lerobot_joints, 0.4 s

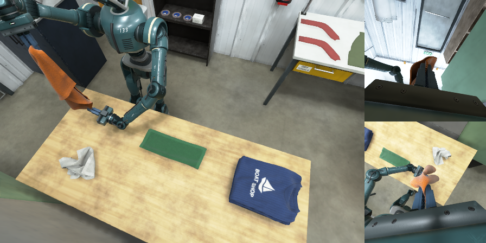R joints 127 23 -79 64 -67 106 12, 487 -100 1437, 23 26 -94, 65 -76 -5, 6. L joints 66 20 -107 60 36 64 38, 507 -52 1037, 2 -95 30, 100 2 0, 3. Torso joints 494. Base. Camera 835 686 1936, -43 -19 -88, -35 93 -3
{"right_j1.pos": 127.2, "right_j2.pos": 22.9, "right_j3.pos": -79.0, "right_j4.pos": 64.2, "right_j5.pos": -67.3, "right_j6.pos": 106.0, "right_j7.pos": 12.0, "right_grip.pos": 5, "left_j1.pos": 65.6, "left_j2.pos": 19.7, "left_j3.pos": -107.4, "left_j4.pos": 60.4, "left_j5.pos": 35.6, "left_j6.pos": 64.3, "left_j7.pos": 38.4, "left_grip.pos": 3, "t1.pos": 494.1, "forward.pos": 0.0, "left.pos": 0.0, "turn_left.pos": 0.0}

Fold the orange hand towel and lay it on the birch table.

{"right_j1.pos": 122.5, "right_j2.pos": 32.6, "right_j3.pos": -77.7, "right_j4.pos": 75.4, "right_j5.pos": -67.0, "right_j6.pos": 104.1, "right_j7.pos": 6.0, "right_grip.pos": 5, "left_j1.pos": 80.1, "left_j2.pos": 34.8, "left_j3.pos": -116.0, "left_j4.pos": 78.3, "left_j5.pos": 31.0, "left_j6.pos": 54.6, "left_j7.pos": 45.1, "left_grip.pos": 0, "t1.pos": 494.5, "forward.pos": 0.0, "left.pos": 0.1, "turn_left.pos": 0.0}
